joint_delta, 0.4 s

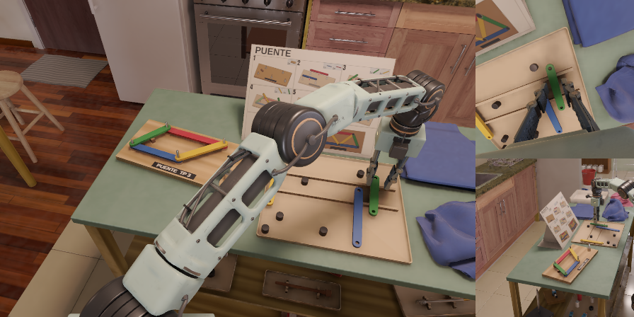R joints 41 61 -27 46 24 77 -42, 453 -524 60, 0 0 -100, -31 -95 0, 34. Torso joints 270. Base. Camera -128 -148 748, 69 0 -72, 0 -100 0

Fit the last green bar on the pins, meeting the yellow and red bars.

R499512505513502475498500 B500500500
